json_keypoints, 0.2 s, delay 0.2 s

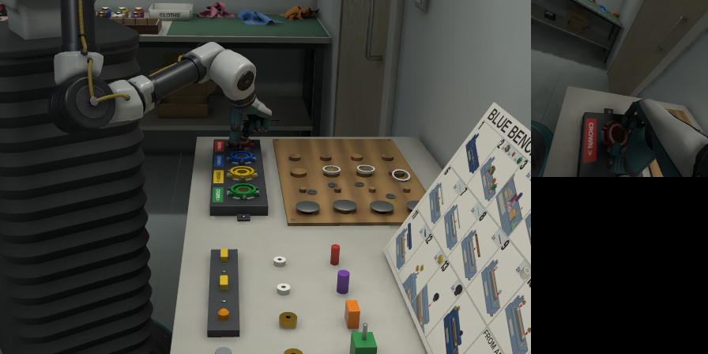R 326 -226 23, -6 12 -99, 86 51 1, 19, tips 17 23 106, 17 70 108, 6 44 68, -10 41 61, -22 40 55. Base. Camera -411 -1452 551, 50 77 -39, 84 -54 2
{"arm": {"points": [332.3, -240.0, 142.4, 308.7, -235.9, 23.2, 342.5, -216.1, 23.6], "thumb": [16.8, 22.9, 106.4], "index": [16.8, 70.2, 107.6], "middle": [6.3, 44.2, 68.4], "ring": [-10.0, 41.2, 61.0], "little": [-21.8, 40.2, 55.3]}, "base": [0.0, 0.0, 0.000]}

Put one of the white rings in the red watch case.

{"arm": {"points": [331.0, -237.5, 142.1, 309.3, -233.8, 22.7, 340.5, -215.5, 23.1], "thumb": [17.1, 23.8, 105.8], "index": [17.0, 67.3, 106.7], "ring": [-10.1, 41.4, 60.8], "little": [-21.5, 40.3, 55.3]}, "base": [0.0, -0.1, 0.000]}
